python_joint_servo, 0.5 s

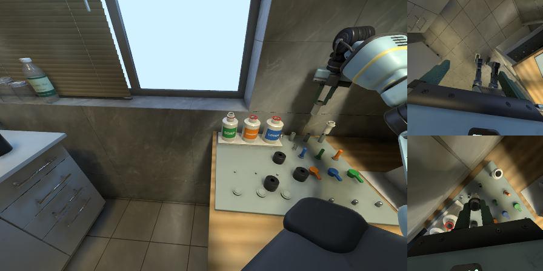R joints 145 77 -87 51 -107 108 -142, 416 -750 226, 4 -10 -99, -93 -38 0, 23. L joints 15 136 53 113 141 -94 53, 362 236 350, 0 0 -100, 0 -100 0, 110. Torso joints 343. Base. Head -33 36. Camera 208 -47 459, 68 -44 -59, -54 -84 0
right.servo_j([2.526, 1.343, -1.514, 0.892, -1.865, 1.893, -2.475])
right.gripper.move(0.023)
left.servo_j([0.264, 2.366, 0.923, 1.971, 2.458, -1.641, 0.927])
left.gripper.move(0.110)
torso.move(0.343)
base.move(0.000, 0.000, 0.000)
head.move(-0.574, 0.636)

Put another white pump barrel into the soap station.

right.servo_j([2.527, 1.209, -1.459, 1.010, -1.816, 1.999, -2.227])
right.gripper.move(0.018)
left.servo_j([0.265, 2.366, 0.923, 1.970, 2.458, -1.641, 0.927])
